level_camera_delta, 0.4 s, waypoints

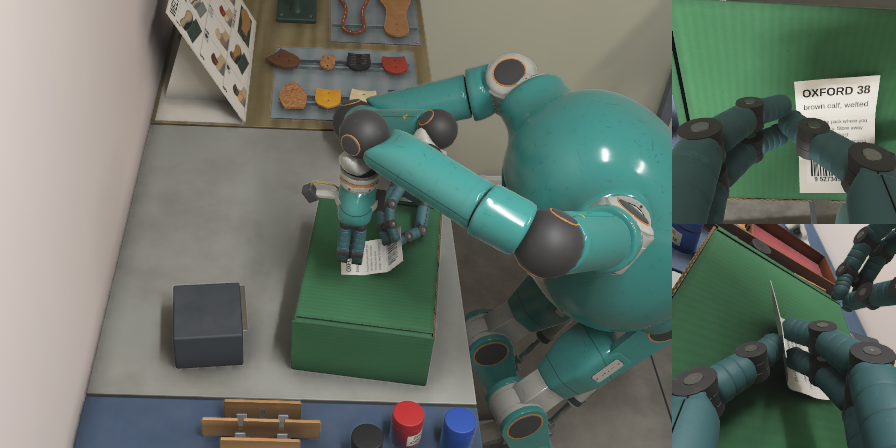R 153 1081 1184, -33 31 -89, -80 -60 9, 0, tips 0 -8 145, 12 6 146, -12 7 147. L 77 1054 1114, -2 100 1, 13 -1 99, 0, tips 0 5 144, 12 -3 146, -12 -4 146. Base. Camera 1231, 3 67 75, 100 -5 0

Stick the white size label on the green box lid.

R501501499500500499501t500504498i500496499m500497499 L499503526499500500500t500499500i500501499m500501500
